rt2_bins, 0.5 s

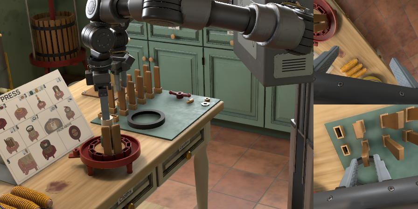R 528 -515 142, 0 0 -100, -62 -78 1, 34. L 594 152 331, 0 0 -100, 0 100 0, 110. Base. Camera 573 1552 916, -8 -92 -39, -99 12 -6

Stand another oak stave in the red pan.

0 129 128 121 130 128 128 255 128 128 128 128 128 128 0 128 128 128
